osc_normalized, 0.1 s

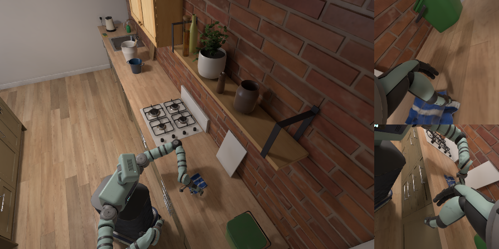R 431 -168 147, -1 0 -100, 0 100 0, 40, tips 12 13 104, 18 66 105, 3 66 106. L 582 194 35, 12 1 -99, -99 -7 -12, 57, tips 13 -6 105, 18 -75 105, 3 -75 105. Camera 697 -514 1590, -21 65 -73, 94 34 3

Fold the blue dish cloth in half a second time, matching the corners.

[0.000, 0.000, 0.000, 0.000, 0.000, 0.000, 0.00, 0.000, 0.000, 0.000, 0.000, 0.000, 0.000, 0.000, 0.000, 0.000, -0.015, 0.005, 0.029, -0.006, 0.027, 0.038, -0.21, 0.000, 0.000, 0.000, 0.000, 0.000, 0.000, 0.000, 0.000, 0.000]
